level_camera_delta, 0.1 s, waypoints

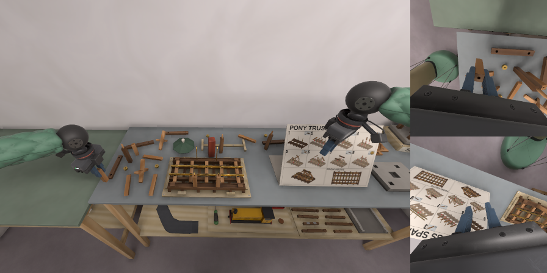R 439 431 389, 0 100 0, -85 0 -52, 30. L -451 589 401, 0 100 0, 17 0 99, 17. Base. Head 1 43. Camera 1594, 0 69 73, 100 0 0

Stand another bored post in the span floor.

R501500500500500500500 L580440530500501500483 B500500500 E499500
